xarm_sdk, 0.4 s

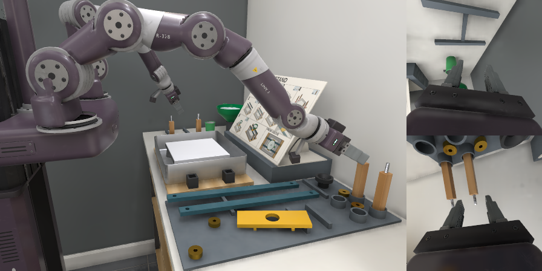R 747 -293 155, 86 -12 -50, 15 99 0, 50. L 425 490 146, 45 36 -81, -16 93 33, 50. Base. Camera 192 -804 406, 26 92 -30, 96 -27 -1
right.set_servo_cartesian([747.3, -293.1, 155.1, 179.4, 60.1, 171.1])
right.set_gripper_position(455)
left.set_servo_cartesian([424.6, 489.7, 146.2, 158.0, 28.5, 178.6])
left.set_gripper_position(453)
base.move(0.0, 0.0, 0.0)

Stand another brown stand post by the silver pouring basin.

right.set_servo_cartesian([782.9, -297.8, 122.7, 179.6, 60.3, 171.2])
left.set_servo_cartesian([425.1, 489.7, 145.9, 158.0, 28.5, 178.6])
base.move(0.0, -0.1, 0.0)
